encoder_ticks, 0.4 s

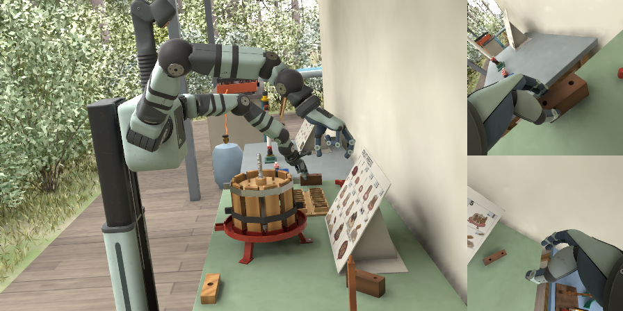R joints 151 35 17 88 44 -14 -25, 576 -399 385, 0 0 -100, 92 -39 0, 57, tips 13 4 104, 20 74 105, 5 74 105, -8 34 55. L joints 89 38 25 54 32 10 33, 568 548 37, 31 -4 -95, -13 -99 0, 28, tips 12 -16 104, 20 -57 105, 5 -57 105, -8 -34 53. Torso joints 755. Base. Camera 427 -1552 686, -8 97 -24, 99 6 -10
3771,2451,2243,3046,2553,1886,1768,57,13,4,104,20,74,105,5,74,105,-8,34,55,3056,2485,2334,2666,2411,2160,2427,28,12,-16,104,20,-57,105,5,-57,105,-8,-34,53,755,0,0,2048

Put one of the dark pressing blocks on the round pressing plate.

3773,2452,2243,3048,2554,1887,1768,58,13,4,104,20,74,105,6,74,105,-9,34,55,3144,2514,2316,2749,2437,2178,2409,13,15,-44,96,18,-42,101,5,-43,100,-8,-34,50,755,0,0,2048
